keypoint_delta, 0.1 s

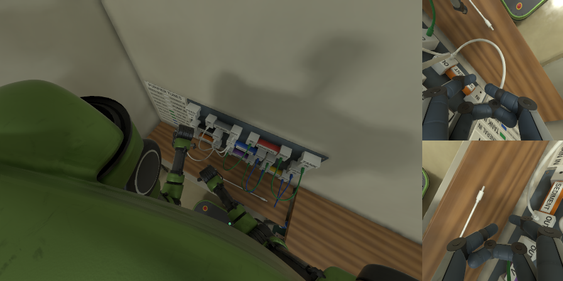R 9 912 280, 4 79 61, -18 -60 78, 0, tips 0 0 140, 12 36 147, -12 -21 98. L -147 802 400, 20 95 24, -93 26 -26, 0, tips 0 -4 138, 12 -36 146, -12 21 98. Base. Camera 1795, 0 87 49, 100 0 0

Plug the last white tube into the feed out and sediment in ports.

R526518446523497501529496501t500500500i500500500m500499500 L518527438471498516469501521t500499500i500500500m500501500 B500500500
